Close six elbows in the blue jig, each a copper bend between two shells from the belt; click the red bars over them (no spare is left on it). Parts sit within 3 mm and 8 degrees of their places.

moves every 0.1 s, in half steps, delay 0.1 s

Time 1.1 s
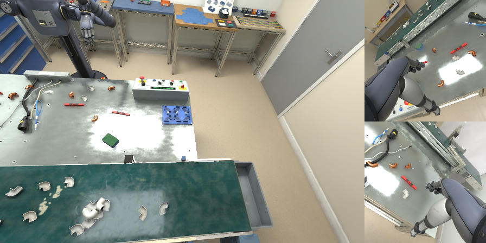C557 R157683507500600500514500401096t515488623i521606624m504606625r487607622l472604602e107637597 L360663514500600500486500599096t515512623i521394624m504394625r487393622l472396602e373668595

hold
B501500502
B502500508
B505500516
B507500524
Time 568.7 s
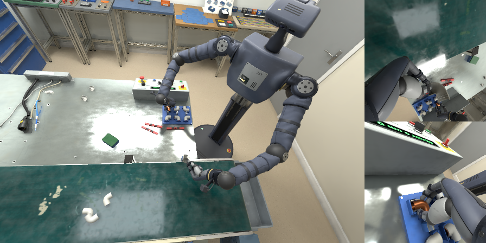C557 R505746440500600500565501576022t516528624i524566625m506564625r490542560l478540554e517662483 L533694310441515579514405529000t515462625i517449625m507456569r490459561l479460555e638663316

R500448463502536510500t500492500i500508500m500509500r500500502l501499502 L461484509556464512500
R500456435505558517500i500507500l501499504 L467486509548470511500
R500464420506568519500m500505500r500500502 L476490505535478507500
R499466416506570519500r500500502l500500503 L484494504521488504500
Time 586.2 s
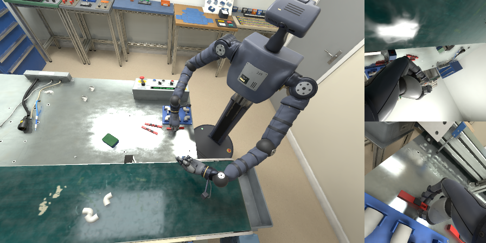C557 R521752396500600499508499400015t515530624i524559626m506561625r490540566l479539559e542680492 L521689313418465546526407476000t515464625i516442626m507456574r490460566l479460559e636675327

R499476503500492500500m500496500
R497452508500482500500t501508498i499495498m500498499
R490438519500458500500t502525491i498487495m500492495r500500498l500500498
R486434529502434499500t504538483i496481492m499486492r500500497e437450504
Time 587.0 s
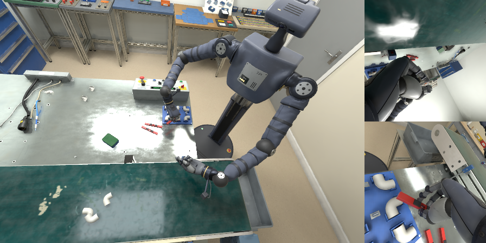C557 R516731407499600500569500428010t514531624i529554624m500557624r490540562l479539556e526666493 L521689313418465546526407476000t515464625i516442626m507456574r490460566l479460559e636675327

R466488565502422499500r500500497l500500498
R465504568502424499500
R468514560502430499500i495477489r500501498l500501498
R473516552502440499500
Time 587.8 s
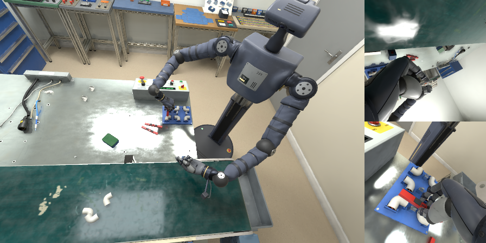C557 R505732428500600500600500505010t515533624i523558626m503557624r490541557l478541551e518661487 L521689313418465546526407476000t515464625i516442626m507456574r490460566l479460559e636675327

Rt503537481m502483491r500502499
hold
R500502500
R500514500499498503500m505482490
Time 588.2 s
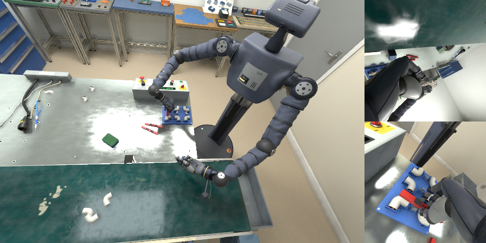C557 R505732428500600500600500505009t514533624i523558626m500557624r490543555l478541551e518661486 L521689313418465546526407476000t515464625i516442626m507456574r490460566l479460559e636675327

R503524501499496503500
R503526501
R500522500m502483491
R500516500
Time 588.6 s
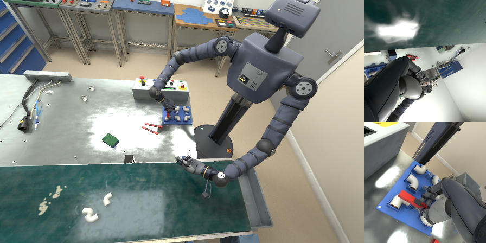C557 R505737428499600500600501507010t514533624i523558626m504558624r490543555l478541551e519662485 L521689313418465546526407476000t515464625i516442626m507456574r490460566l479460559e636675327

R500512500
R501512502t504537481i496475487m505482489
R501514502
R501514502t503537481m503482490
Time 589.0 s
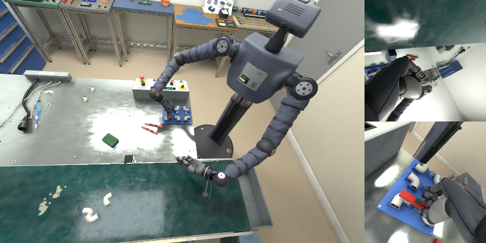C557 R505739428499600499600501507010t514533624i523557625m503557624r490543555l478541551e519663484 L521689313418465546526407476000t515464625i516442626m507456574r490460566l479460559e636675327

R499514503t504538481i496478489m501484492
Rt506539481m499486494
hold
Rt510538481m500483491
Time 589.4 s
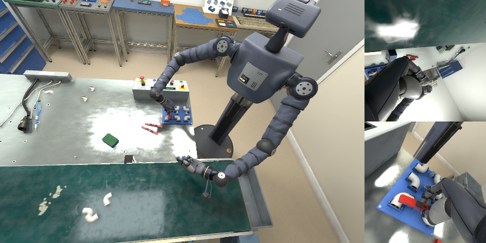C557 R505739428499600499600501507009t509533623i522555624m505559625r490543555l478541551e519664484 L521689313418465546526407476000t515464625i516442626m507456574r490460566l479460559e636675327

hold
R498510501
R498506501t514538481i497482491m495485492
R496504501
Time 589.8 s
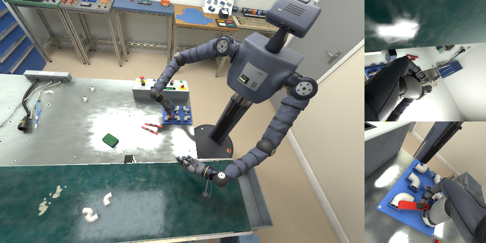C557 R505739428499600500600501507007t506534622i522553624m511559625r490543555l478541551e519664484 L521689313418465546526407476000t515464625i516442626m507456574r490460566l479460559e636675327

R497504499t517537481m495483491
R497502497
Rt517537481i495482491m495481490
R497500499
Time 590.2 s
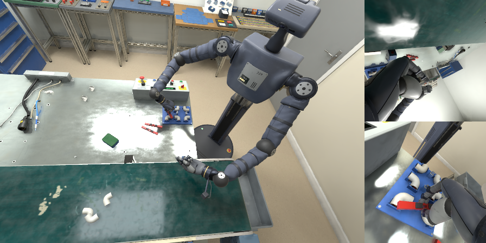C557 R505739428499600500600501507008t508534622i524553624m510560625r490543555l478541551e519664484 L521689313418465546526407476000t515464625i516442626m507456574r490460566l479460559e636675327

R498500501t518538481i495481490m497480489
Rt515539480i493479489
R500500504
R502500506t507540479m501487493
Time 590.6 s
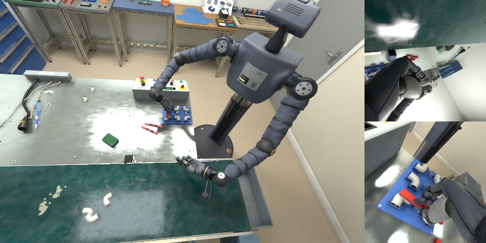C557 R505739428499600499600501507009t518532624i524557625m504555623r490543555l478541551e519664484 L521689313418465546526407476000t515464625i516442626m507456574r490460566l479460559e636675327

R501502504i494475487m501489494
R501504502
hold
R500506500t505540479
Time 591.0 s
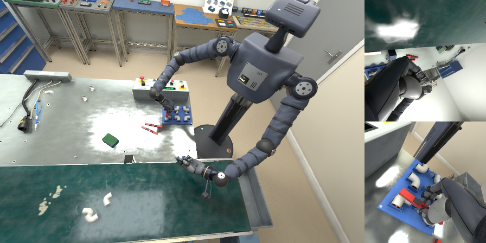C557 R505739428499600499600501507010t518532624i524557625m506555623r490543555l478541551e519663485 L521689313418465546526407476000t515464625i516442626m507456574r490460566l479460559e636675327

R502506499
R503504501
R503502503
Rt504540480m499489495
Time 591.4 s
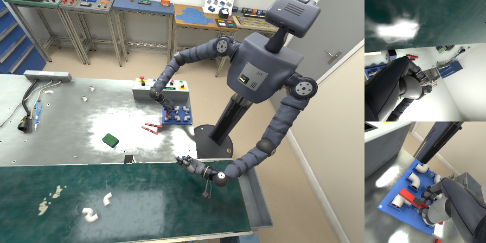C557 R505739429499600499600501507010t518532624i524557625m506555623r490543555l478541551e519663485 L521689313418465546526407476000t515464625i516442626m507456574r490460566l479460559e636675327

R504498499
R502498499
R500502500t505539480m500487493
R498504501
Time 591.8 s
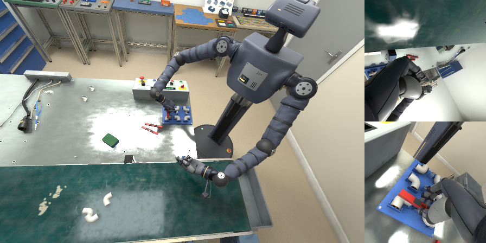C557 R506739429499600500600501507010t516532624i524557625m506557625r490543555l478541551e519663485 L521689313418465546526407476000t515464625i516442626m507456574r490460566l479460559e636675327

R500506500
R501506502
R501508502500498500500
R501508502498498501500
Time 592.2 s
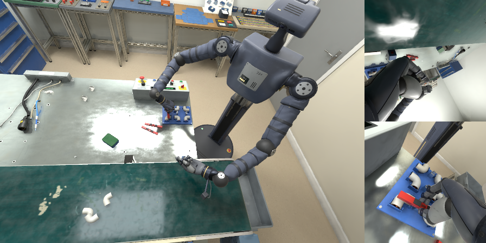C557 R505740429499600499600501507010t515532624i524556625m509557625r490543555l478541551e519664485 L521689313418465546526407476000t515464625i516442626m507456574r490460566l479460559e636675327

R500508500
R500508500497498499500
R500510500
hold
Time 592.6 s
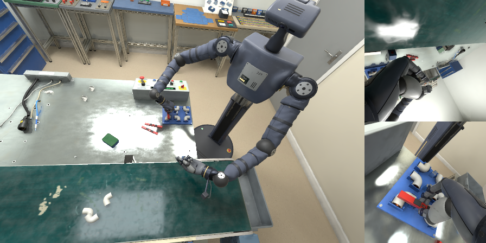C557 R505742428499600498600501509010t515532624i524556625m509557625r490543555l478541551e520664484 L521689313418465546526407476000t515464625i516442626m507456574r490460566l479460559e636675327

R500506500498500501500
R500508500497498499500
R500510500
R500510500499500498500
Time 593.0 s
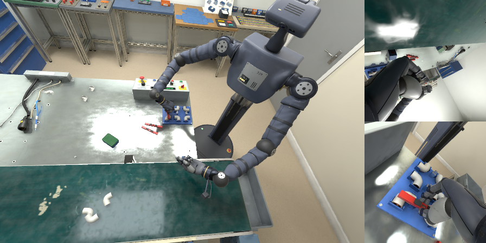C557 R505742428500600497600500509010t515532624i524556625m509557625r490543555l478541551e520665484 L521689313418465546526407476000t515464625i516442626m507456574r490460566l479460559e636675327

hold
R500510500499500498500t508539480i494477488
hold
R500508500
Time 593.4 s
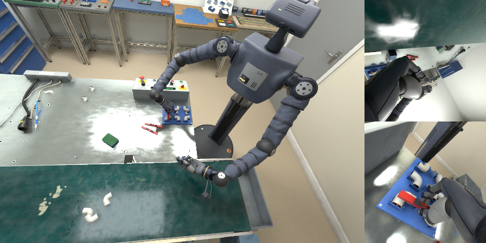C557 R505742428501600496600499509010t515532624i525556625m509557625r490543555l478541551e520665484 L521689313418465546526407476000t515464625i516442626m507456574r490460566l479460559e636675327

hold
R501506502
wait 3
R500508500
R500500500
hold
hold
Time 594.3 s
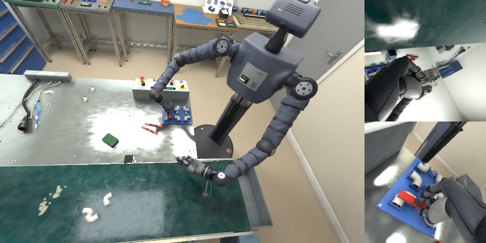C557 R505742428501600496600499509010t516532624i525556625m509557625r490543555l478541551e520665484 L521689313418465546526407476000t515464625i516442626m507456574r490460566l479460559e636675327

Rt508539480m497485492
hold
hold
hold
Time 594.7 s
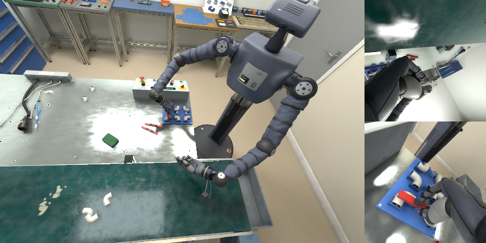C557 R505742428501600496600499509010t516532624i526556625m510557625r490543555l478541551e520665484 L521689313418465546526407476000t515464625i516442626m507456574r490460566l479460559e636675327

R498506501
R498514501
R501522502
R499528503t509539479
R499532503t504539480i494481491m495485491
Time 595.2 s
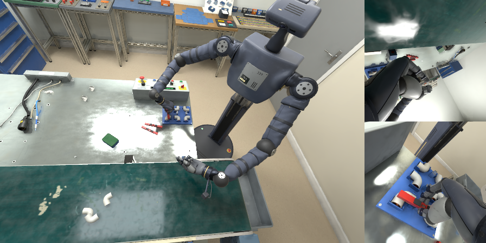C557 R505742428501600496600500509009t516532624i525556625m510557624r490543555l478541551e520665483 L522688313418465546527407476000t515464625i516442626m507456574r490460566l479460559e636675327

R499530503
hold
R498526501
R497520499
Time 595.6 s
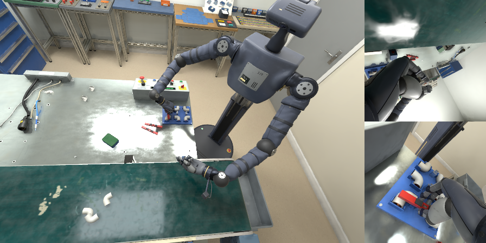C557 R506743429501600496600500509009t515531624i526555624m504556622r490543555l478541551e520666483 L522688313418465546527407476000t515464625i516442626m507456574r490460566l479460559e636675327

R497510499
R497500499
R497492499
R497488499
